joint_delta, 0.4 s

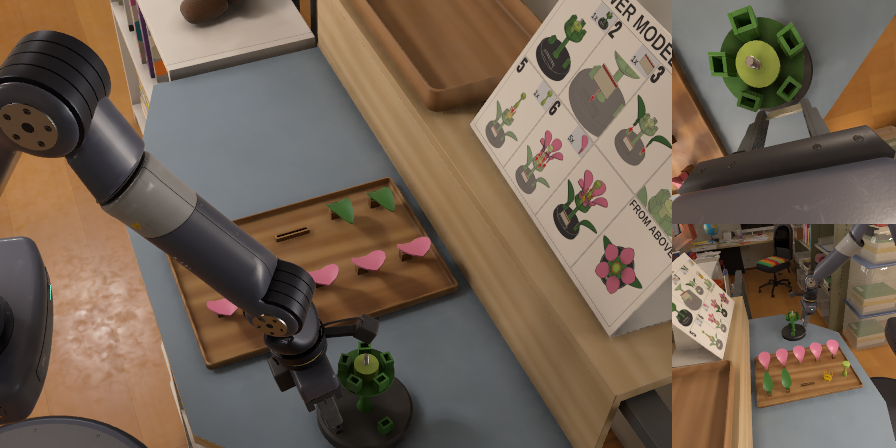R joints 19 47 89 6 32 -36, 543 -155 68, 22 -2 -98, 20 -98 6, 49. Torso joints 523. Base. Camera 459 -800 1098, 10 68 -73, 99 -15 0

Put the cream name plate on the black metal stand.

R495507489496509504490 B500500500
